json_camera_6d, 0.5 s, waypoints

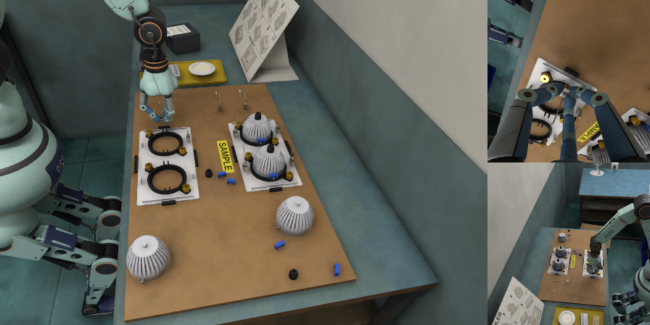R -222 -127 947, -4 72 69, 98 -10 17, 7, tips 0 -18 147, 6 4 147, -8 4 147. Base. Camera 637, 4 -73 -69
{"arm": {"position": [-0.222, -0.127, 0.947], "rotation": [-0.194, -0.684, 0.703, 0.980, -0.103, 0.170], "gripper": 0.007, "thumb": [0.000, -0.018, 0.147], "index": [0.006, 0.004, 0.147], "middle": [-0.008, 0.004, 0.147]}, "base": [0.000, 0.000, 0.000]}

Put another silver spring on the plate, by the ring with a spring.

{"arm": {"position": [-0.267, -0.073, 0.909], "rotation": [-0.187, -0.683, 0.706, 0.981, -0.094, 0.169], "gripper": 0.000, "thumb": [0.000, -0.014, 0.145], "index": [0.001, 0.001, 0.144], "middle": [-0.003, 0.002, 0.144]}, "base": [-0.001, 0.000, 0.000]}
